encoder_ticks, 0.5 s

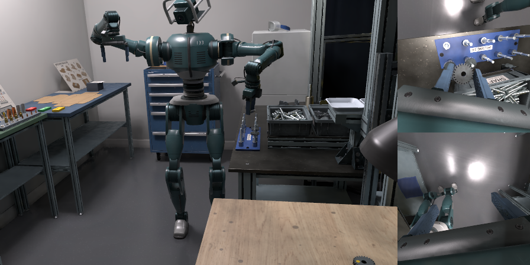R joints -1 108 31 116 -60 107 -144, 309 -368 1227, 0 0 -100, 0 -100 0, 110. L joints 93 49 -103 80 -77 89 -87, 488 311 985, -22 -5 -97, -88 44 17, 42. Torso joints 460. Base. Camera 2158 184 1410, -95 -7 -30, -6 100 -4
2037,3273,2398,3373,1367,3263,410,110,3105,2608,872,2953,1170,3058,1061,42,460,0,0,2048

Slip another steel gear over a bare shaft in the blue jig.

2038,3272,2398,3374,1367,3263,410,110,3020,2470,861,2821,1193,3017,901,32,461,0,0,2048
